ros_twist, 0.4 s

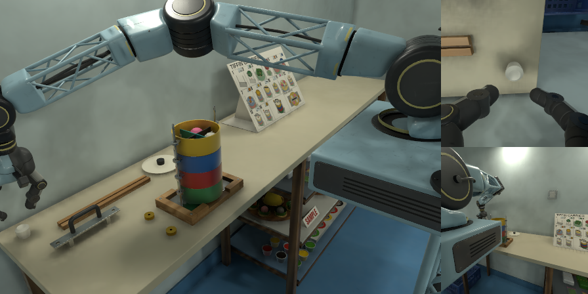R 794 561 90, 20 4 -98, 6 100 5, 43, tips 0 -34 176, 30 124 158, 0 32 178, -30 125 157. Base. Camera -72 759 592, 59 -67 -45, -76 -64 -4

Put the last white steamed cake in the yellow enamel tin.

twist: {linear: {x: 0.002, y: 0.004, z: -0.102}, angular: {x: 0.00, y: -0.02, z: 0.00}}
gripper: {position: 0.043}
thumb: {thumb_x: 0.000, thumb_y: 0.000, thumb_z: 0.000}
index: {index_x: 0.000, index_y: 0.000, index_z: 0.000}
middle: {middle_x: 0.000, middle_y: 0.000, middle_z: 0.000}
ring: {ring_x: 0.000, ring_y: 0.000, ring_z: 0.000}
cmd_vel: {linear: {x: 0.000, y: 0.000}, angular: {z: 0.000}}
